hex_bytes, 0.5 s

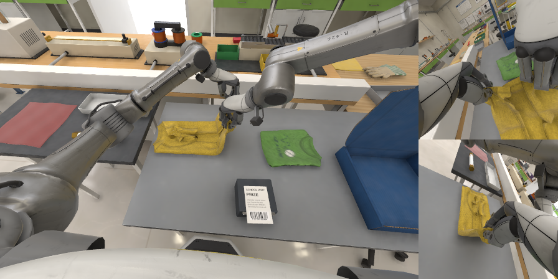R 79 448 400, 8 99 7, -83 3 55, 0, tips 19 52 131, 24 66 136, 6 61 135, -11 57 131. L 82 450 531, 13 99 -10, -98 11 -18, 0, tips 20 -59 129, 28 -64 137, 6 -52 133, -11 -52 131. Base. Head 6 53. Camera 617, 0 80 60, 100 0 0

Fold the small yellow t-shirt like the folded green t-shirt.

9459FD6FC82A7EE7FEFFF8008008008008008008008008008008008007B1A4F6C8874807805FFF7FF7F87FF7F580D7FD800800800800800800800800800800800
